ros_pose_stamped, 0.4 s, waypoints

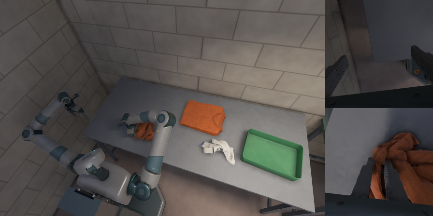R 453 52 46, 0 0 -100, 94 34 0, 22. L 421 512 181, 0 0 -100, 0 -100 0, 128. Base. Camera -42 -505 1342, 52 27 -81, 33 -94 -10
right_pose: {position: {x: 0.4530, y: 0.0524, z: 0.0464}, orientation: {x: -0.574, y: -0.819, z: 0.001, w: 0.000}}
right_gripper: {position: 0.0215}
left_pose: {position: {x: 0.4213, y: 0.5123, z: 0.1811}, orientation: {x: 1.000, y: 0.000, z: -0.001, w: 0.001}}
left_gripper: {position: 0.1280}
base: {forward: 0.0000, left: 0.0000, turn_left: 0.000}

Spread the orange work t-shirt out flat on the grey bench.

right_pose: {position: {x: 0.4527, y: 0.0524, z: 0.0465}, orientation: {x: -0.574, y: -0.819, z: 0.001, w: 0.001}}
right_gripper: {position: 0.0050}
left_pose: {position: {x: 0.4213, y: 0.5119, z: 0.1814}, orientation: {x: 1.000, y: 0.000, z: 0.000, w: 0.000}}
base: {forward: -0.0001, left: -0.0001, turn_left: 0.000}
